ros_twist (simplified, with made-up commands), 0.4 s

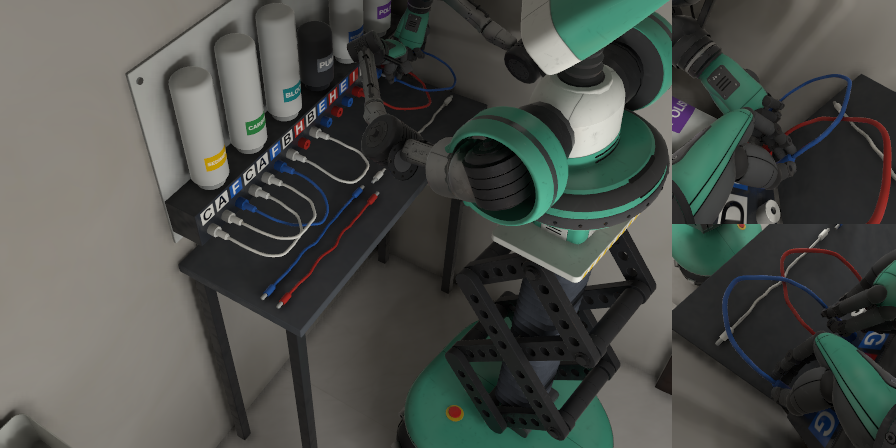R 597 -312 132, 20 -48 -85, -17 84 -51, 6, tips 14 34 125, 25 54 126, 7 56 125, -10 42 56, -22 41 51. L 576 -180 134, 14 -19 -97, -12 97 -21, 6, tips 14 -36 125, 24 -56 126, 6 -59 126, -10 -43 56, -22 -42 51. Base. Camera -391 1025 1241, 48 -49 -73, -73 -68 -3

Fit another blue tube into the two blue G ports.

right_twist: {linear: {x: 0.020, y: 0.004, z: 0.000}, angular: {x: 0.00, y: 0.00, z: 0.00}}
right_gripper: {position: 0.000}
right_thumb: {thumb_x: 0.000, thumb_y: 0.000, thumb_z: 0.000}
right_index: {index_x: 0.000, index_y: 0.000, index_z: 0.000}
right_middle: {middle_x: 0.000, middle_y: 0.000, middle_z: 0.000}
right_ring: {ring_x: 0.000, ring_y: 0.000, ring_z: 0.000}
right_little: {little_x: 0.000, little_y: 0.000, little_z: 0.000}
left_twist: {linear: {x: 0.022, y: 0.002, z: 0.000}, angular: {x: 0.00, y: -0.01, z: 0.00}}
left_gripper: {position: 0.000}
left_thumb: {thumb_x: 0.000, thumb_y: 0.000, thumb_z: 0.000}
left_index: {index_x: 0.000, index_y: 0.000, index_z: 0.000}
left_middle: {middle_x: 0.000, middle_y: 0.000, middle_z: 0.000}
left_ring: {ring_x: 0.000, ring_y: 0.000, ring_z: 0.000}
left_little: {little_x: 0.000, little_y: 0.000, little_z: 0.000}
cmd_vel: {linear: {x: 0.000, y: 0.000}, angular: {z: 0.000}}
